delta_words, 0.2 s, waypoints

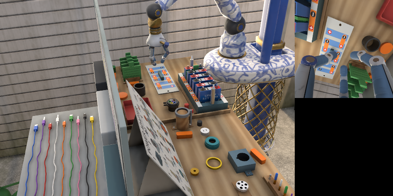R 12 684 1396, 1 100 -1, -100 1 -4, 34, tips 0 -25 147, 21 13 146, -21 12 146. Base. Camera 838, -3 54 84, 100 5 0

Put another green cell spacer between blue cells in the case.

R left 36 up 1 away 14 cw 20 tipleft 1 open 1t500499500i501500501m500500500 B500500500
